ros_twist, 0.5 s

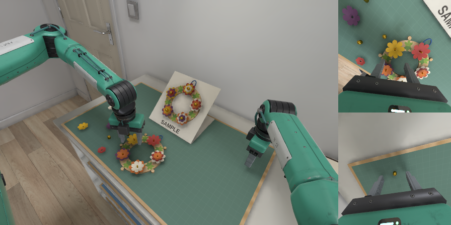R 743 -263 48, 0 0 -100, -100 -4 0, 64. L 469 92 65, 1 0 -100, 60 -80 1, 56. Base. Camera 266 -315 574, 53 54 -65, 72 -70 1

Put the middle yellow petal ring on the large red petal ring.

right_twist: {linear: {x: 0.000, y: 0.001, z: 0.000}, angular: {x: 0.00, y: 0.00, z: 0.00}}
right_gripper: {position: 0.064}
left_twist: {linear: {x: -0.080, y: 0.227, z: -0.001}, angular: {x: 0.00, y: 0.00, z: 0.06}}
left_gripper: {position: 0.056}
cmd_vel: {linear: {x: 0.000, y: 0.000}, angular: {z: 0.000}}
